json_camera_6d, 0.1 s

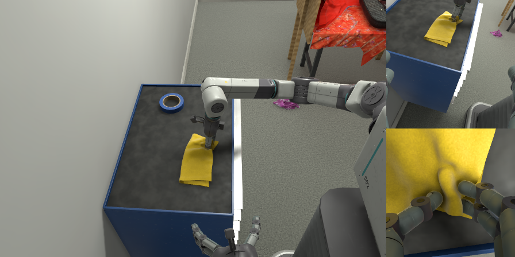R 65 58 1227, -4 65 76, 23 -73 64, 16, tips 0 -18 145, 12 16 146, -12 15 146. L 80 238 734, -7 -30 95, 98 -18 1, 126, tips 0 75 145, 12 -74 147, -12 -74 147. Camera 1935, -5 -67 -74
{"right": {"position": [0.065, 0.058, 1.227], "rotation": [-0.973, -0.201, 0.117, 0.228, -0.730, 0.644], "gripper": 0.016, "thumb": [0.000, -0.018, 0.145], "index": [0.012, 0.016, 0.146], "middle": [-0.012, 0.015, 0.146]}, "left": {"position": [0.080, 0.238, 0.734], "rotation": [-0.170, -0.935, -0.312, 0.983, -0.184, 0.014], "gripper": 0.126, "thumb": [0.000, 0.075, 0.145], "index": [0.012, -0.074, 0.147], "middle": [-0.012, -0.074, 0.147]}}

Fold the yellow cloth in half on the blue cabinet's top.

{"right": {"position": [0.064, 0.057, 1.226], "rotation": [-0.982, -0.168, 0.090, 0.186, -0.735, 0.652], "gripper": 0.042, "thumb": [0.000, -0.032, 0.145], "index": [0.012, 0.030, 0.146], "middle": [-0.012, 0.029, 0.146]}, "left": {"position": [0.079, 0.238, 0.734], "rotation": [-0.170, -0.934, -0.313, 0.983, -0.183, 0.015], "gripper": 0.126, "thumb": [0.000, 0.075, 0.145], "index": [0.012, -0.074, 0.147], "middle": [-0.012, -0.074, 0.147]}}
